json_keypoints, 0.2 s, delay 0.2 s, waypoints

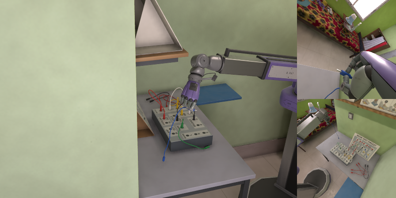R 798 -158 1162, 11 -17 -98, 75 66 -3, 0, tips 17 37 104, 20 56 103, 7 32 70, -8 29 65, -17 31 57. Base. Camera 1744 798 1928, -53 -71 -47, -80 60 0
{"arm": {"points": [784.6, -138.5, 1279.6, 790.5, -165.0, 1162.3, 805.5, -151.9, 1161.8], "thumb": [17.3, 37.2, 104.3], "index": [19.8, 56.0, 103.1], "middle": [6.8, 32.4, 69.9], "ring": [-7.7, 28.8, 64.8], "little": [-16.6, 31.0, 56.8]}, "base": [0.0, 0.0, 0.000]}

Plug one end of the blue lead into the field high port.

{"arm": {"points": [755.2, -230.2, 1301.1, 769.9, -264.3, 1186.5, 784.6, -250.8, 1186.1], "thumb": [20.1, 55.1, 91.5], "index": [22.5, 39.7, 91.1], "middle": [6.8, 32.3, 70.6], "ring": [-8.1, 29.6, 63.3], "little": [-16.2, 30.8, 58.2]}, "base": [0.6, 0.2, 0.000]}
